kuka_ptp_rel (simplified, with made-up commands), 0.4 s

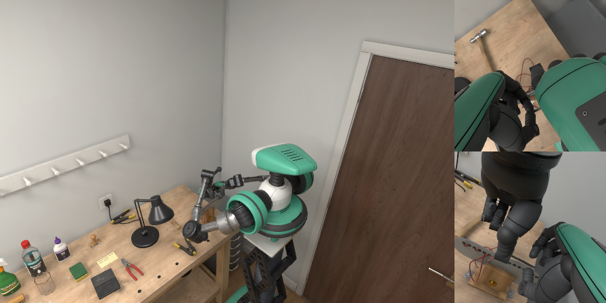R joints 44 30 -66 127 11 -90 77, 405 12 243, 17 18 -97, 99 -1 17, 8, tips 18 30 107, 18 62 108, 6 44 70, -10 41 61, -21 39 56. L joints 45 29 -47 112 49 -105 61, 400 53 243, -42 -14 -90, -91 0 42, 0, tips 17 -39 106, 19 -51 108, 7 -44 66, -10 -42 59, -21 -41 54. Torso joints 456. Base. Camera -566 968 1406, 58 -62 -52, -72 -70 3

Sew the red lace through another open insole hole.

R: PTP_REL {A1 -0.36, A2 1.71, A3 0.85, A4 1.46, A5 0.72, A6 0.18, A7 -0.30}
R: GRIP(6.1)
R: SET_thumb({thumb_x 1.0, thumb_y 0.1, thumb_z -0.7})
R: SET_middle({middle_x 0.0, middle_y -0.1, middle_z 1.4})
R: SET_ring({ring_x 0.1, ring_y 0.5, ring_z 3.4})
L: SET_thumb({thumb_x 0.0, thumb_y -3.0, thumb_z -2.0})
L: SET_index({index_x 0.0, index_y 2.1, index_z -2.0})
L: SET_ring({ring_x 0.2, ring_y -0.8, ring_z -2.1})
L: SET_little({little_x -0.9, little_y -1.1, little_z -1.7})
